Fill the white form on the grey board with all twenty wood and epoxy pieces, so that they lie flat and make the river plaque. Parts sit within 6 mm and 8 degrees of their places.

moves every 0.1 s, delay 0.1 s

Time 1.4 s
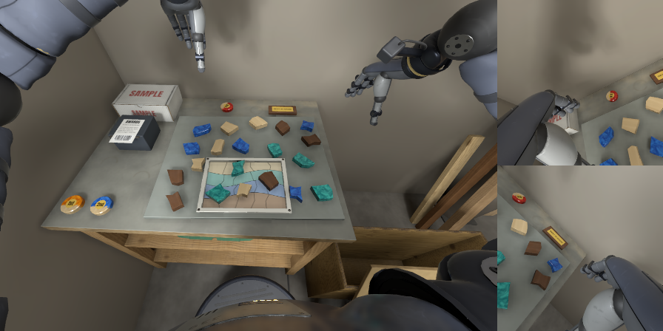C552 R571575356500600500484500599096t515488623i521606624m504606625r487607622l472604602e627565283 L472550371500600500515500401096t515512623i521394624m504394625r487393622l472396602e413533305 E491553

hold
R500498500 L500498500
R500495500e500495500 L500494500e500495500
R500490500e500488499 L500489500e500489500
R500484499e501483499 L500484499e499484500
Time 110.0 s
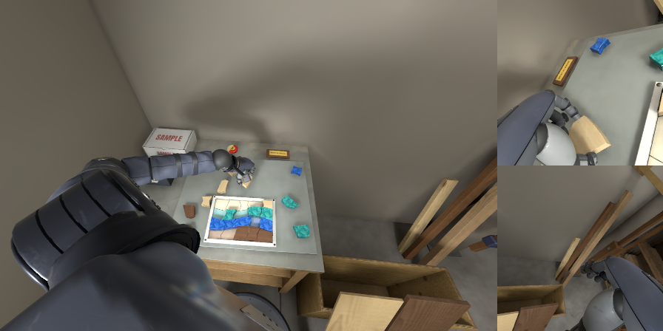C550 R638576258500600500565500576096t515488623i521606624m504606625r487607622l472604602e620566168 L495669372499600500422500438032t515485624i515422625m506455563r490457556l478458551e407589327 E540550

L487500473500534500500e493463514
L488500476500531499500
L488501478499529499500
L488502476499530500500
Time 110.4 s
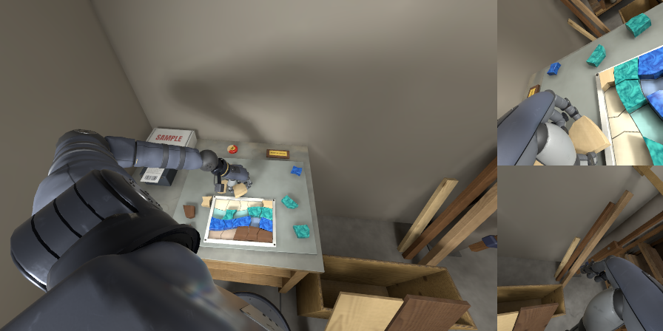C550 R638576258500600500565500576096t515488623i521606624m504606625r487607622l472604602e619566168 L489669360500600501402500483032t515485624i515422625m506455563r490457556l478458551e405577331 E540550

L488503475500532500500
L491504479500527499500
L494506485499518499500
L497504493500509500500
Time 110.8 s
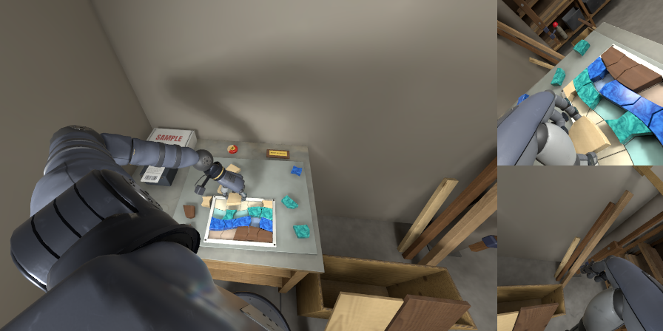C550 R638576258500600500565500576096t515488623i521606624m504606625r487607622l472604602e619566168 L485671351500600500402500520032t515485624i515422625m506455563r490457556l478458551e404577330 E540550

L499502498
L500501500500501500500
hold
hold
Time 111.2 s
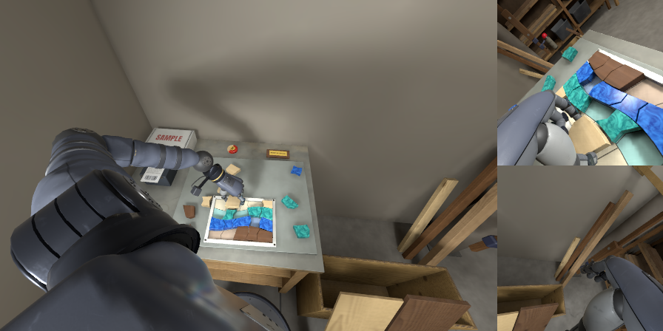C550 R638576258500600500565500576096t515488623i521606624m504606625r487607622l472604602e619566168 L484672349500600500404500529032t515485624i515422625m506455563r490457556l478458551e404578330 E540550

hold
hold
hold
L499500500
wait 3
L500501499
L500502499
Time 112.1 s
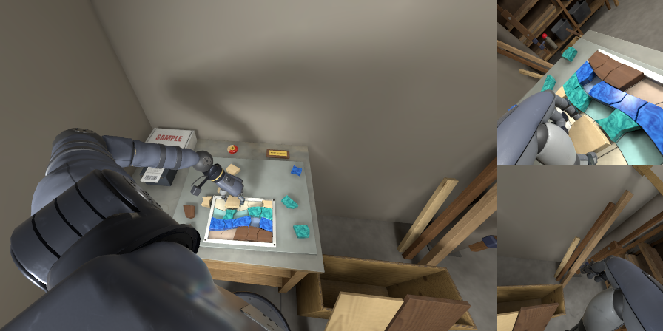C550 R638576258500600500565500576096t515488623i521606624m504606625r487607622l472604602e619566168 L484672349500600500404500529032t515485624i515422625m506455563r490457556l478458551e404578330 E540550

L500504500500501500500
L500504500
L500504500
L499505500
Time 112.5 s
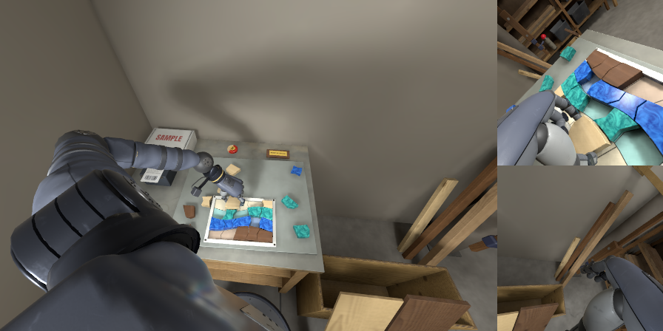C550 R638576258500600500565500576096t515488623i521606624m504606625r487607622l472604602e619566168 L484674349500600500404500529032t515485624i515422625m506455563r490457556l478458551e405580330 E540550

L500505499500499500500
L500505499
L500505500
L500505501
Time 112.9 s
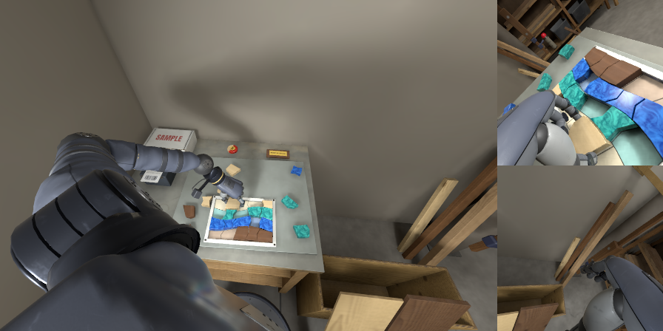C550 R638576258500600500565500576096t515488623i521606624m504606625r487607622l472604602e619566168 L484676349500600500404500529032t515485624i515422625m506455563r490457556l478458551e405581330 E540550

L500505501
L500504500
hold
hold
Lt502486498i501514498
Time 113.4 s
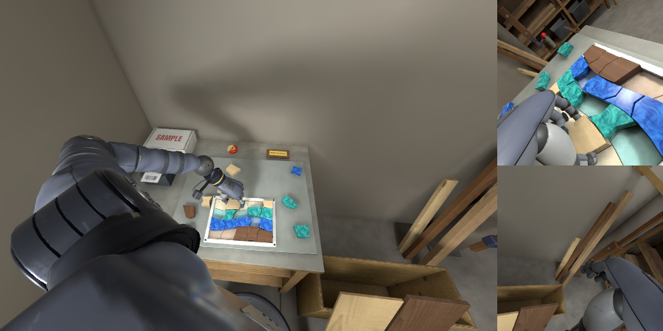C550 R638576258500600500565500576096t515488623i521606624m504606625r487607622l472604602e619566168 L484678349500600500404500529033t515486624i515422625m506455563r490457556l478458551e406583329 E540550

Lt500497500i500503500
Lt500501500i500499500
Lt500502500i500498500
Lt500503500i500497500
Lt500503500i500497500
Lm500500501
Lt500501500m500501505r500501502l500502504
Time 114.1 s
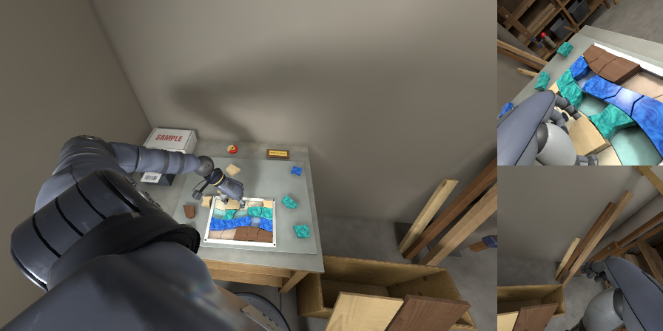C550 R638576257500600500565500576096t515488623i521606624m504606625r487607622l472604602e619566168 L484678349500600500404500529039t515490624i515417625m506455563r490457556l478458551e406583329 E540550

L500498500m500500506r500502506l500501503
L500491500m500500506r500501504l501501506
L499484500500502500500t500499500i500501500m500501507r500502508l501501506
L495479501500507500500t500493500i500507500m500501504r500501505l501501504
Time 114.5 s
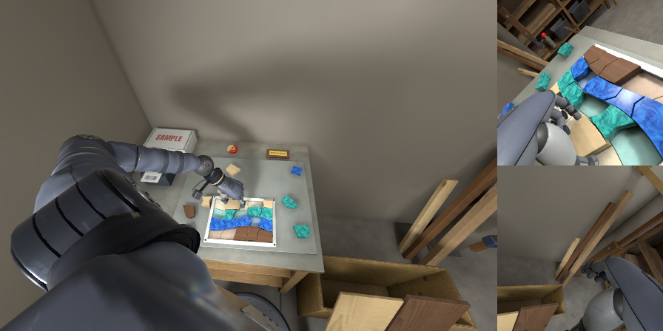C550 R638576258500600500565500576096t515488623i521606624m504606625r487607622l472604602e619566168 L484675349500600500404500529039t515490624i515417625m506455570r490458561l479460556e405580330 E540550

L489480501500514500500t500496500i500503500m500501503r500501504
L481486503500524500500t500493500i500507500m500501500r500500501
L475493504500532500500t500501500i500499500m500500501
L473497504499537500500i500498500
